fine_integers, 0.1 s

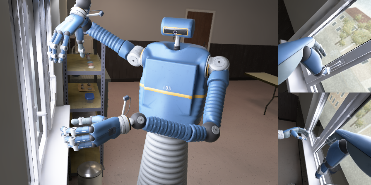R 591 -417 1633, 0 0 -100, 100 0 0, 154, tips 26 -17 196, 37 167 199, 7 168 200, -22 168 194. L 835 -218 1375, 23 -97 -11, -97 -23 3, 65, tips 26 -29 198, 37 -120 199, 7 -120 199, -22 -121 194. Camera 1561 431 1881, -86 -39 -33, -43 90 7
59060,-41664,163345,-22198,-22202,11,15360,2635,-1736,19636,3710,16704,19850,699,16785,19959,-2205,16843,19371,83507,-21804,137466,14759,-11330,12940,6521,2640,-2927,19792,3712,-12046,19922,682,-12030,19924,-2213,-12083,19367

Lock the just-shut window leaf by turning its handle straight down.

59023,-41729,163344,-22211,-22202,2,15360,2630,-1731,19637,3712,16702,19851,695,16783,19960,-2208,16840,19372,83363,-21765,137624,14755,-11349,12929,6504,2653,-2919,19794,3708,-12055,19919,686,-12039,19920,-2209,-12098,19366
